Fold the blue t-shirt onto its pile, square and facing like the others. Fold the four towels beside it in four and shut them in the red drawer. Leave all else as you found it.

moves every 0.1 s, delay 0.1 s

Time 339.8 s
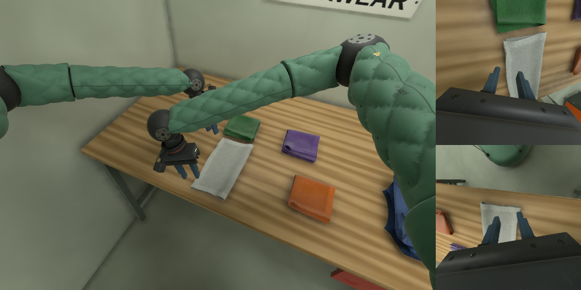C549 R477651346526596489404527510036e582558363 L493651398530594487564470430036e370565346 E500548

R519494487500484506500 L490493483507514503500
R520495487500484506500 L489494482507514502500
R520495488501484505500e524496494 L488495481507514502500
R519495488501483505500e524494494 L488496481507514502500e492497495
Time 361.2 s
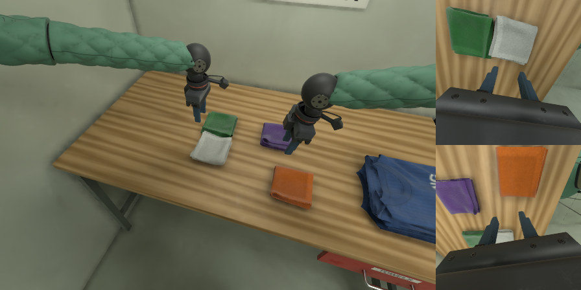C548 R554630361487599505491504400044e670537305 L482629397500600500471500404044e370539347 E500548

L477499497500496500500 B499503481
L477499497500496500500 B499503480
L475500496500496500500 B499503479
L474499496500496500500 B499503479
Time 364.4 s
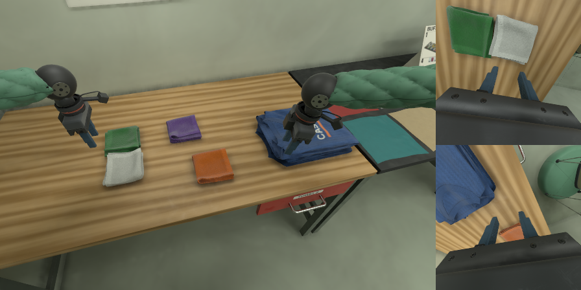C548 R554630361487599505491504400044e670538306 L395630367501600501526501404044e310545276 E500548

L478498481500495500500e494502478 B499504475
L479499482499495500500 B499504475
L479500480499495500500 B499503475
L479498480500495500500 B499503475
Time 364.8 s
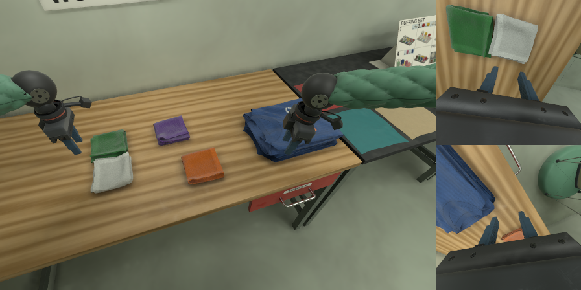C548 R554629361487599505491504400044e670538307 L385629360500600500533500406044e306547264 E500548

L480498480500495500500 B499504476
L481498480500495500500 B499504476
L481498480500495501500 B499503476
L482498480500495501500 B499503477
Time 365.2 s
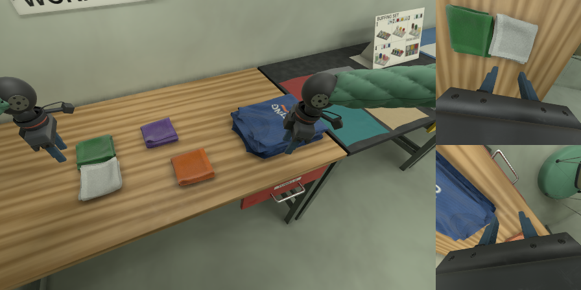C548 R554629361487599506491504400044e670538307 L376629352501600500540500408044e304550251 E500548

L483498480500496500500 B499503478
L484499481500496500500 B499503479
L484499481500496500500 B499503478
L486498481500496500500 B499503479
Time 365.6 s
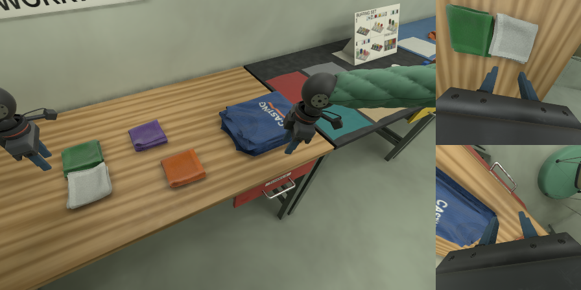C548 R554629362487599505491504400044e670538307 L369629345500600500546500411044e303553238 E500548

L486498481500496500500 B499503480
L486498481500496500500 B499503480
L487499482500496500500 B499503481
L488499483500496501500 B499502482
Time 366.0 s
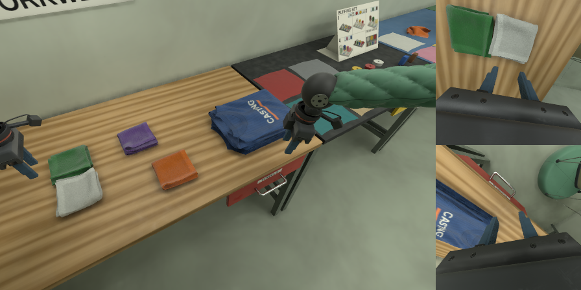C548 R554629362487599505491504400044e671538307 L363629338500600501551500414044e303556227 E500548

L489498483500496501500 B499502483
L490498484500497500500e502506484 B499502484
L490498484500497500500e502506484 B500503484
L491499485500497500500e502505486 B500502485
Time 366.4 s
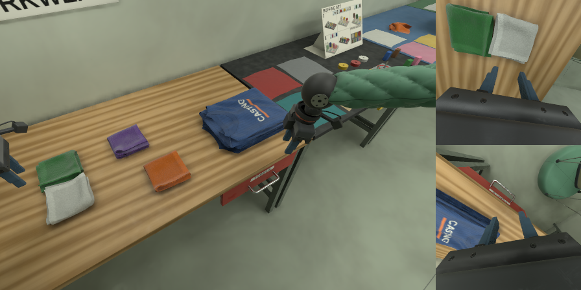C548 R554629362487599505491504400044e670538307 L358629331500600500556500417044e303558217 E500548

L492499486500497500500e502505487 B499502486
L492498486500497500500 B499502487
L493497486 B499502487
L493498487500498500500 B500502487
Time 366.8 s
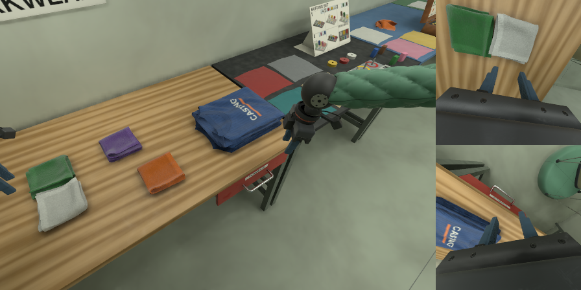C548 R554629362487599505491504400044e670538307 L354629325500600501559500419044e305561209 E500548

L494499488500498500500 B500502488
L495499489500498500500 B500501490
L495499490500498500500 B499501491
L496498491500498500500 B499501491
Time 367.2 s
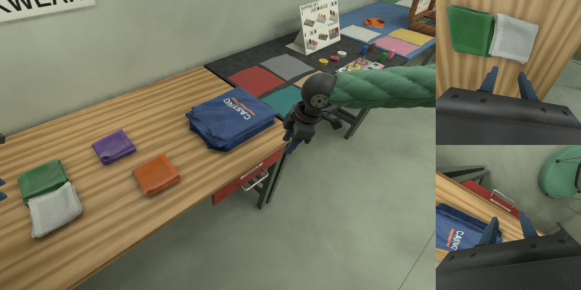C548 R554629362487599505491504400044e671538308 L351630321500600500561500421044e306562203 E500548

L496498491 B499501492
L497498492500499501500 B500501494
L498498494500498501500 B500501494
L498498495 B500501495
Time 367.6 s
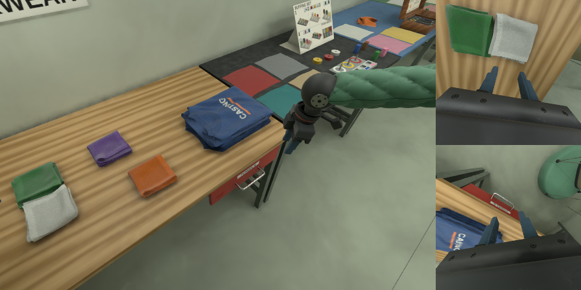C548 R554629362487599506491504400044e670538308 L349630318500600500563500422044e307563199 E500548

L498499495 B500501496
L499498495e500503498 B500500497
L500498496 B500500497
hold
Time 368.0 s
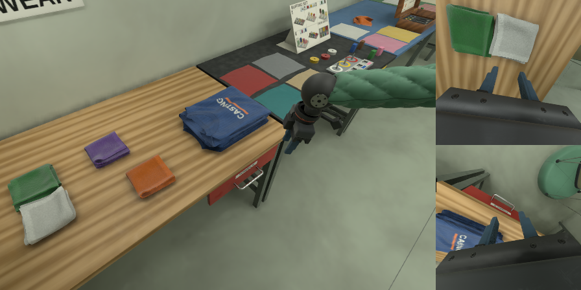C548 R554629362488599505491504400044e671538307 L348630316500600500564500423044e308563196 E500548

L501499498
hold
hold
L501498499500499500500
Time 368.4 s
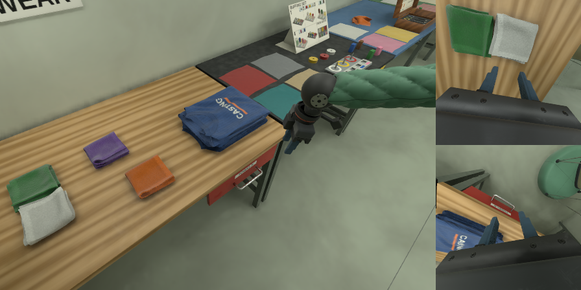C548 R554629362487599505491504400044e670538308 L348630316500600500564501423044e308564196 E500548

hold
hold
R501505498502497501500
R501512497505494503500
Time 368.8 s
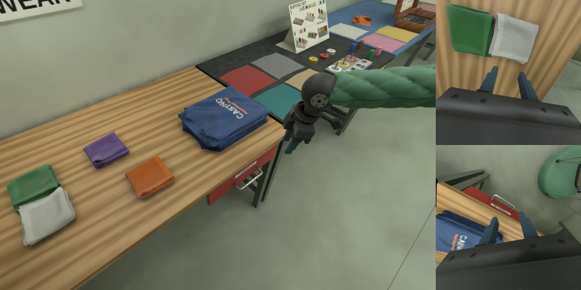C548 R554629362488599505491504400044e670538308 L348630316500600500565500424044e308564196 E500548

R501520495508490504500
R501523494510488505500
R501527494512488505500
R501527495513488505500e506518490
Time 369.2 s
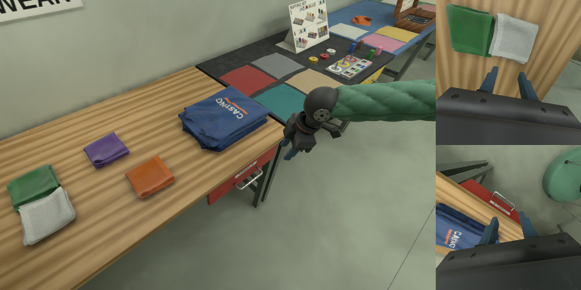C548 R554637361482597513503514401044e673543304 L348630316500600500565500424044e308564196 E500548

R499527495513488505500e506517491
R499528495513489504500e506518491 Le498497505
R499528496514490504500e506521490
R499528496514490504500e506522490
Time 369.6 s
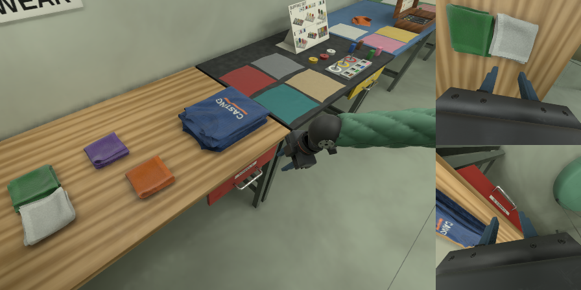C548 R554649359472592526518532407044e677551299 L348630316500600500565500424044e308564196 E500548

R499528496514490504500e504523491
R499529497515491504500e503526491
R498529498516492504500
R497529498517492504500
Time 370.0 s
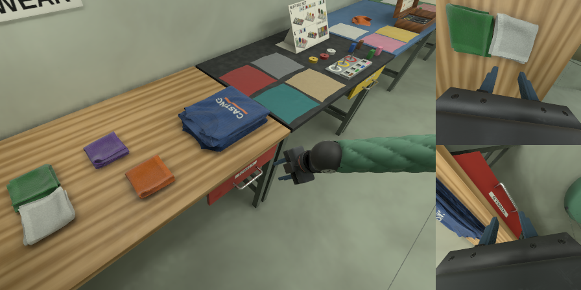C548 R553661358463584540528551418044e679560295 L348629316500600500565500424044e308563196 E500548

R497530498517492504500
R497529498517493503500e500534489
R497528499516495503500e498535490
R495527500516495504500e496536491
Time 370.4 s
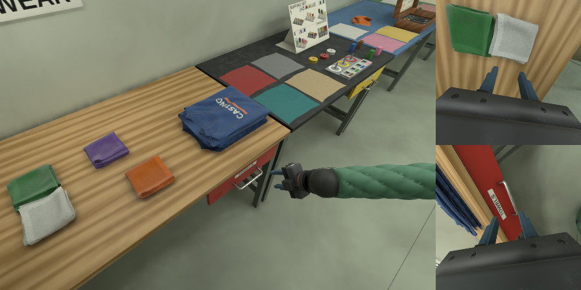C548 R551673358454571553533569436044e680574289 L347630316500600500565500424044e308563196 E500548

R495528501514496504500e495537491
R495527503513497504500e493537491
R490528509511498504500
R484528517510498504500
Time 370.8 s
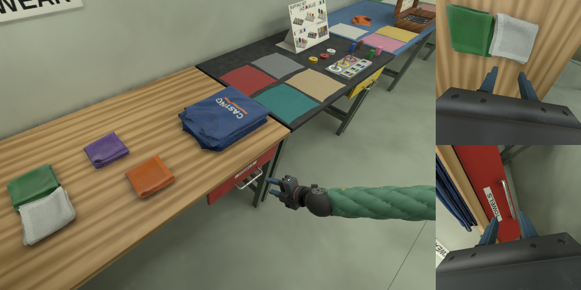C548 R549685359447557563533582453044e678588285 L347630316500600500565500424044e308563197 E500548

R482523520508499503500
R485517517505499502500e484531505
R491508511
hold
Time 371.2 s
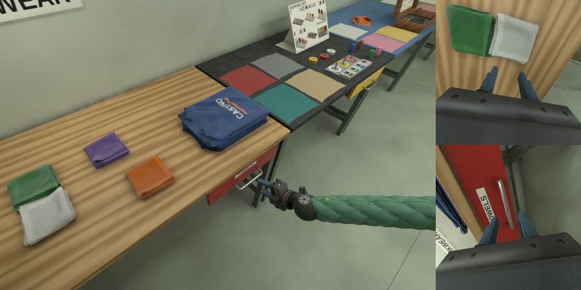C548 R542696366444548567530588463044e672603286 L347630316500600500565500424044e308563197 E500548

hold
hold
hold
hold
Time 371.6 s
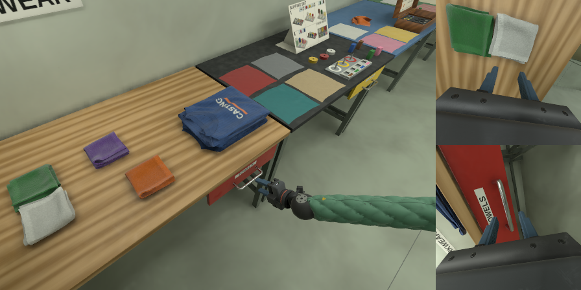C548 R541696367443547568530588464044e671605286 L348630316500600500565500424044e308563197 E500548

R501500500
R502500501
hold
hold
hold
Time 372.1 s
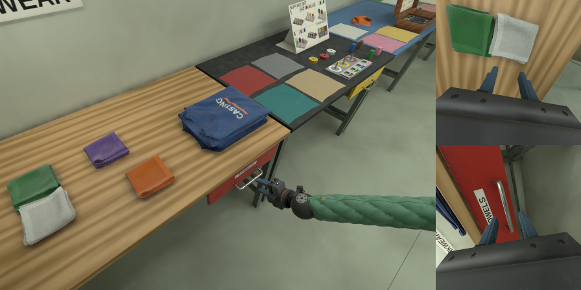C548 R542697367444547568530588464044e671605286 L348630316500600500565500424044e308563197 E500548

R495503506501500500497
R490506512501500500494
R487508515
R489508515500501500491
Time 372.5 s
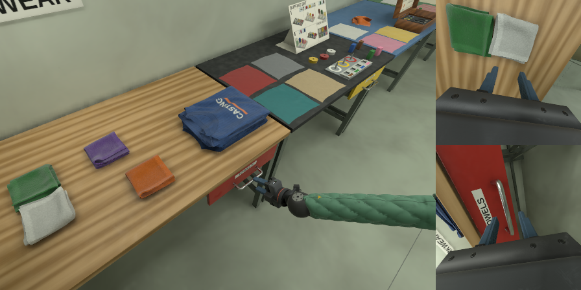C548 R539699371444547568530588464037e669607289 L348630316500600500565500424044e308563197 E500548

R488508514
R489508513
R493504508
R499501503
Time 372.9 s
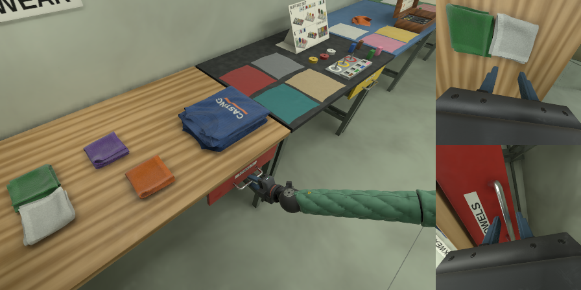C548 R534702376444547568530588464034e664611294 L348630316500600500565500424044e308563196 E500548

hold
R501499499500500500489
hold
hold
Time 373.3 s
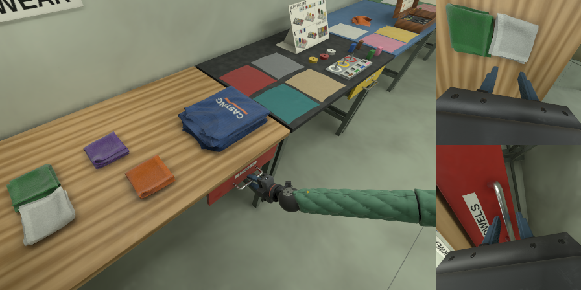C548 R534703377444547568530588464031e663612294 L348630316500600500565500424044e308563196 E500548

hold
R500499499500500500489
hold
hold
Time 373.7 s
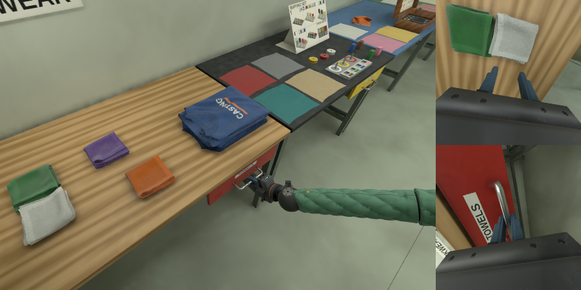C548 R534702377444547568530588464012e663611294 L348630316500600500565500424044e308563196 E500548

R501500499500500501488
hold
hold
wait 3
R504500495
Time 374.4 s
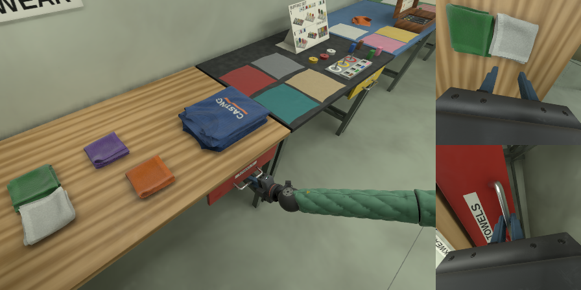C548 R534702377444546568530589464012e663612294 L348630316500600500565500424044e308563197 E500548

R507500491
R511500486
R515500482499500500500
R516500480e510493489
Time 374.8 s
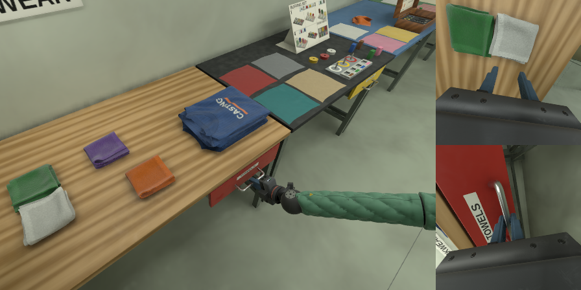C548 R536702374444546568530589464012e665612291 L348630316500600500565500424044e308563196 E500548

R516500481
R514500482
R514500483
R515500482
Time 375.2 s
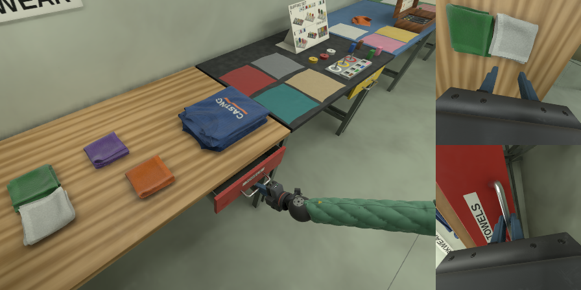C548 R542702367444546568530589464012e669609286 L348630316500600500565500424044e308563196 E500548

R515500482
R515500482
R515500482
R515500482
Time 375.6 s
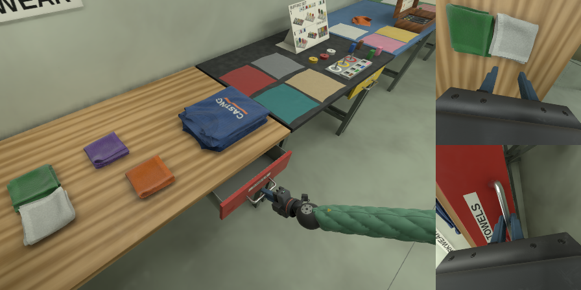C548 R547702361444546568530589464012e673608279 L348630316500600500565500424044e308563196 E500548

R514500482
R514500483
R514500483e507492490
R515500482
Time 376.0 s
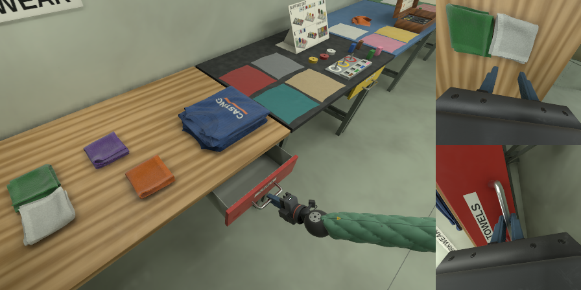C548 R552702354444546568530589464012e676605272 L348630316500600500565500424044e308563197 E500548

R515500482
R515500482
R515500482
R515500482
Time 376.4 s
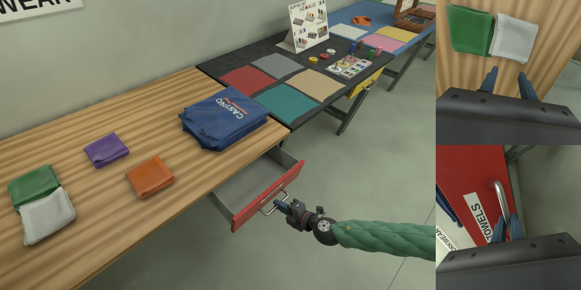C548 R558702348444546568530589464012e680602267 L348630316500600500565500424044e308563197 E500548

R515500482
R515500482
R514500482
R515500482
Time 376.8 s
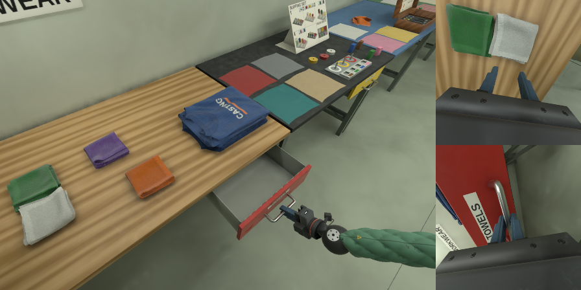C548 R563702341444546568530589464012e682599261 L347630316500600500565500424044e307563197 E500548

R514500483
R512500486
R508500490
R504500494
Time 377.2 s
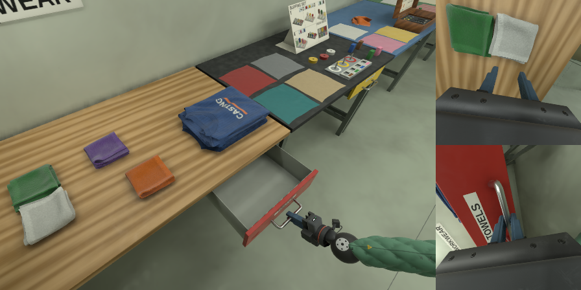C548 R568702336444546568530589464012e685595256 L347630316500600500565500424044e307563197 E500548

hold
R501500498
hold
R502500498
R503500496
R505500494
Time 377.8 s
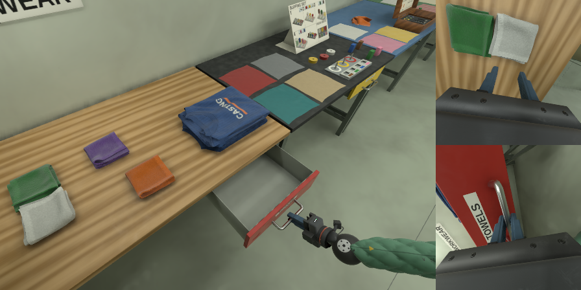C548 R569702335444547568530588464012e685595255 L347630316500600500565500424044e307563197 E500548

R507500492
R508500490
R509500489
R509500489
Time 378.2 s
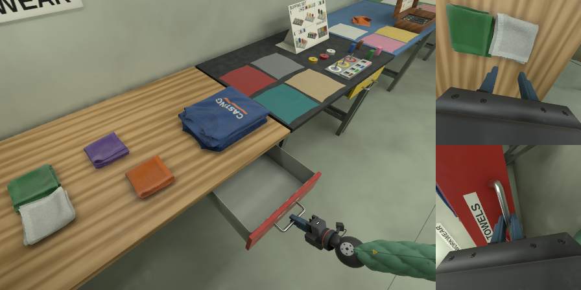C548 R571702333444547568530588464012e686593254 L347630316500600500565500424044e307563197 E500548

R509500489e503493497
R509500489e503492498
R509500489
R509500488
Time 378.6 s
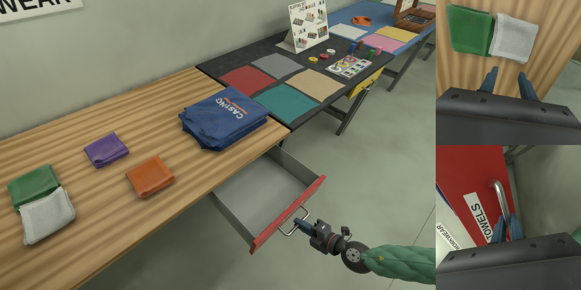C548 R574702329444547568530589464012e687590252 L347630316500600500565500424044e307563197 E500548

R509500489
R509500489
R509500489
R509500489
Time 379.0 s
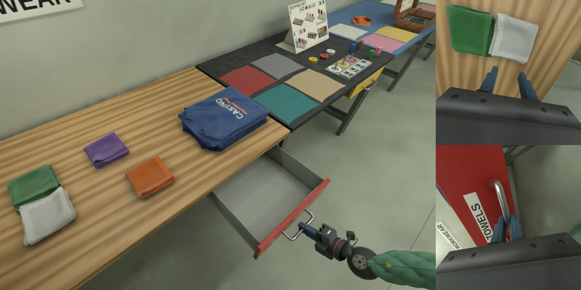C548 R577702325444547568530589464012e688588250 L347630316500600500565500424044e307563197 E500548

R507500491
R505500493
hold
R502500497
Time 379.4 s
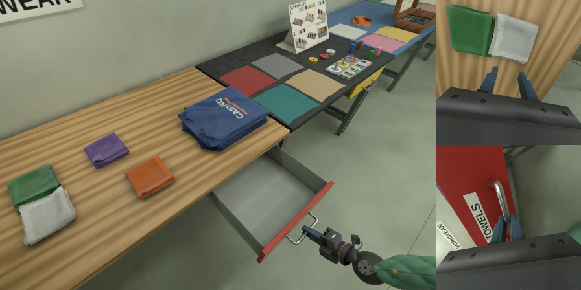C548 R579702322444547568530588464012e689586248 L347630316500600500565500424044e307563197 E500548

hold
hold
R502500497 L505504498501500501505
R503500496 L510511497502500502512
R504500495 L516519496504501503500e499500502
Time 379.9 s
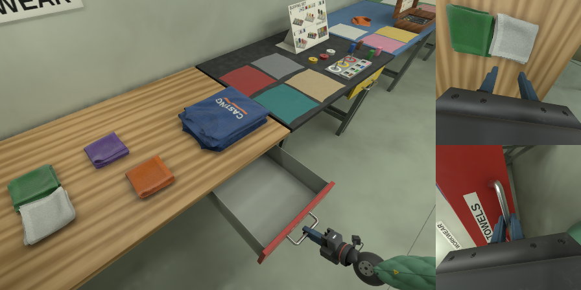C548 R580702322444547568530588464012e689585248 L348630316499600501565501424048e307563197 E500548

R504500495 L519524495505501503506e500501505
R505500494 L521527494505501504500e498499505
R505500494 L521527494505501504505e498498509
R505500494 L520527495505500504500e497498512
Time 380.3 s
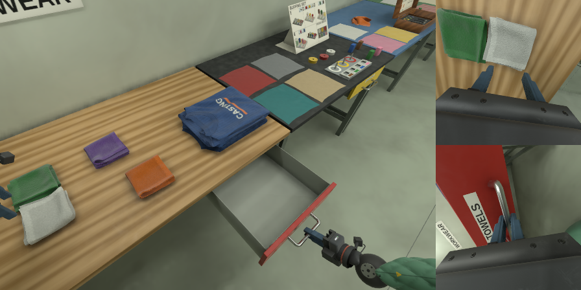C548 R581702320444547568530588464012e689585247 L355640315495600506564508423062e307563198 E500548

R504500494 L519527495505500503505e497496515
R505500494 L519528494504500503500e494487521
R504500494 L518526494504500503500e493482526
R504500495 L514521495504500503500e495487524
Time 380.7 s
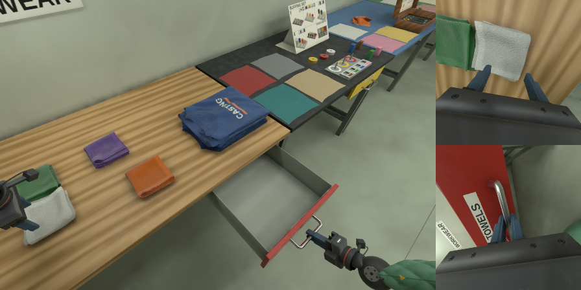C548 R582702319444547568530588464012e690583246 L363652313489599513563517424072e306560204 E500548

L510515496503500502500e497493519
R502500497 L505507498e498496512
L503502498500500500503
L501498499
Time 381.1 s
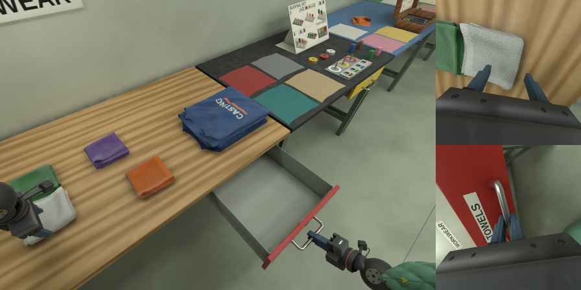C548 R583702317444547568530588464012e690583246 L367660312486598517562521425072e304557211 E500548

hold
hold
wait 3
L501500500
L501500501
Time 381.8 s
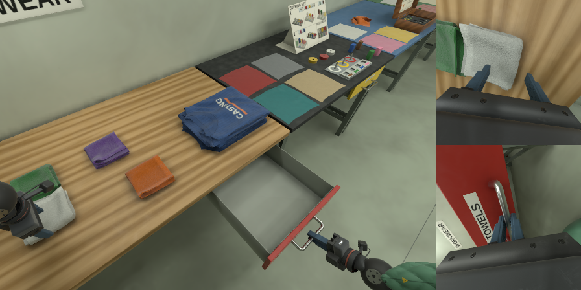C548 R583702317444547568530588464012e690583246 L367660312487598516562521425075e304556211 E500548

hold
hold
hold
R502500497 L500503498500500500503
R503500496 L500508498499500500506
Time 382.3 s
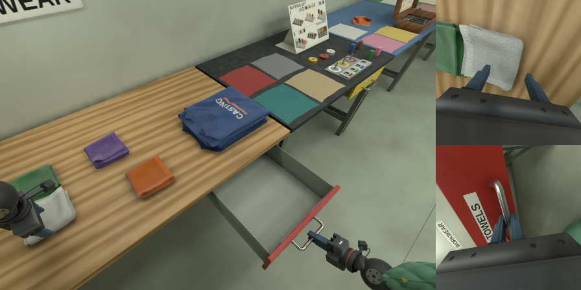C548 R583702317444547568530588464012e690583246 L367660312487598516562521425075e304556212 E500548

R504500494 L500511499499500499500
R505500494 L500511500499500499503
R505500494 L500511499499500499500
R505500494 L500510499499500499500
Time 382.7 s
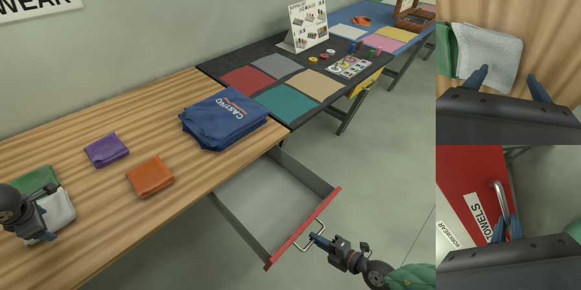C548 R584702316444547568530588464012e690582245 L367664312487598515563520425084e303556215 E500548

R504500495 L500508499
R504500495 L501506499
R503500496 L501505499
R504500495 L500505499e498496510
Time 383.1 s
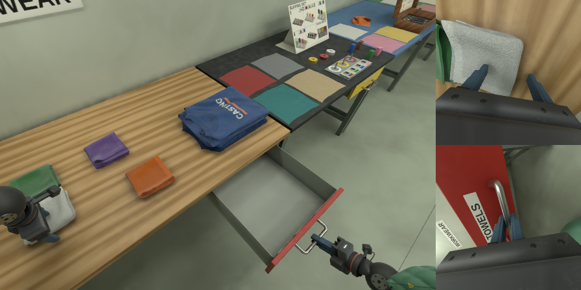C548 R586702314444547568530588464012e691581244 L367668312488598514563518424084e303556217 E500548

R503500496 L500505499e499496511
R504500495 L501505499500500500495e498497509
L501503499e499499507
L502503497501500501491
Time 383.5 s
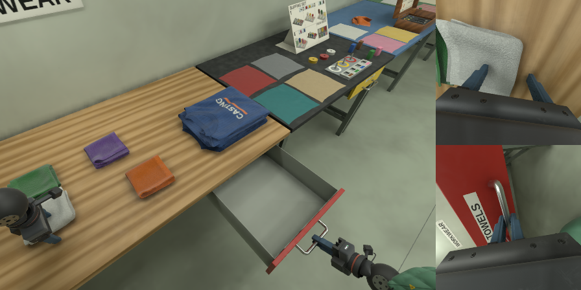C548 R586702314444547568530588464012e691580244 L367670312489598514563518424083e303555220 E500548

L501502498502500502500
L502502498502500502495
L502503497502500501500
L502502498503500501496
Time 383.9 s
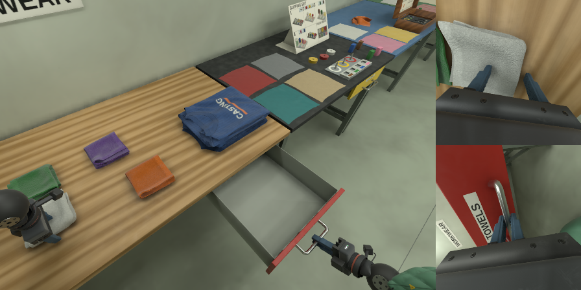C548 R586702314443546568530589464012e691580244 L368670311488598514562518424069e303554220 E500548

L502503497
L502502498502499502495
L502503497502499502500
L502502498503500502495
